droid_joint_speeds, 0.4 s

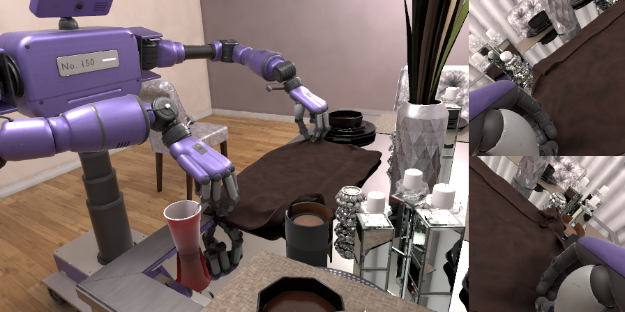R joints 84 27 -91 105 43 -78 79, 786 -72 25, 0 0 -100, 100 7 0, 4, tips 29 73 211, 40 102 216, 11 104 215, -17 71 104, -37 71 94. L joints 79 77 -85 100 69 -46 27, 778 650 25, -1 -1 -100, -100 7 1, 5, tips 28 -73 211, 40 -104 216, 11 -104 215, -17 -71 106, -37 -70 96. Torso joints 395. Camera 1415 -779 568, -57 74 -37, 81 58 -8

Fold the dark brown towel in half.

[0.00, -0.01, 0.00, -0.05, 0.00, 0.02, -0.03, 1.00, 0.001, 0.016, -0.003, -0.003, -0.012, -0.001, 0.000, -0.014, -0.002, -0.002, 0.005, -0.011, -0.002, 0.004, -0.011, 0.00, -0.03, 0.00, -0.04, 0.01, 0.00, -0.02, 1.00, 0.002, -0.015, -0.001, -0.003, 0.012, -0.001, 0.000, 0.013, 0.000, -0.002, -0.005, -0.014, -0.003, -0.003, -0.010, 0.000]
